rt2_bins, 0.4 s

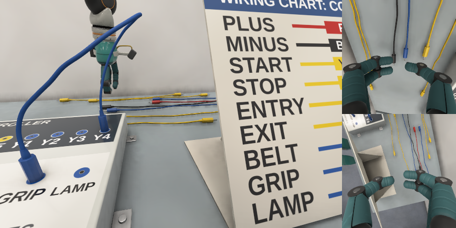R 600 -221 1150, 0 31 -95, 100 -3 0, 17, tips 0 -18 130, 12 16 130, -12 16 131. L 655 196 871, 12 11 -99, -97 -18 -14, 23, tips 0 20 130, 12 -19 131, -12 -19 131. Base. Head 0 23. Camera 193 0 985, 92 0 -39, 0 -100 0

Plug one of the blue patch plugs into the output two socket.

0 128 128 128 128 128 128 221 128 128 128 128 128 128 128 128 128 122 109 94 148 130 133 210 128 128 128 128 128 128 128 128 128 128 128 128 128 128
